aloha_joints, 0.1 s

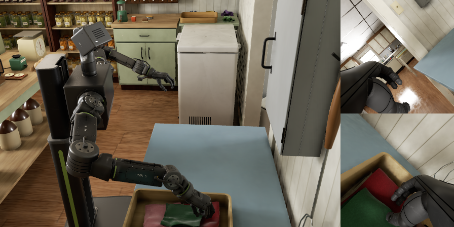R joints 50 89 -69 95 70 -34 27, 487 -524 802, 5 -1 -100, 98 -17 5, 21, tips 12 23 104, 20 56 105, 5 56 106, -9 33 56, -18 33 50. L joints 67 111 -83 141 29 -14 59, 407 318 927, 47 -16 -87, -82 28 -50, 34, tips 12 -16 104, 20 -62 106, 5 -63 105, -8 -34 55, -18 -33 50. Torso joints 616. Base. Camera 357 -1388 1675, 3 88 -47, 100 -5 -3
[1.178, 1.945, -1.457, 2.465, 0.507, -0.241, 1.027, 0.42, 0.012, -0.016, 0.104, 0.020, -0.062, 0.106, 0.005, -0.063, 0.105, -0.008, -0.034, 0.055, -0.018, -0.033, 0.050, 0.881, 1.558, -1.198, 1.653, 1.224, -0.594, 0.470, 0.26, 0.012, 0.023, 0.104, 0.020, 0.056, 0.105, 0.005, 0.056, 0.106, -0.009, 0.033, 0.056, -0.018, 0.033, 0.050, 0.616, 0.000, 0.000, 0.000]

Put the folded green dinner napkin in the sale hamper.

[1.178, 1.945, -1.457, 2.465, 0.507, -0.241, 1.027, 0.43, 0.012, -0.016, 0.104, 0.020, -0.063, 0.105, 0.005, -0.063, 0.105, -0.008, -0.034, 0.055, -0.017, -0.032, 0.050, 0.880, 1.564, -1.196, 1.658, 1.208, -0.569, 0.488, 0.28, 0.013, 0.022, 0.104, 0.020, 0.056, 0.105, 0.005, 0.056, 0.106, -0.009, 0.034, 0.055, -0.018, 0.032, 0.050, 0.616, 0.000, 0.000, 0.000]
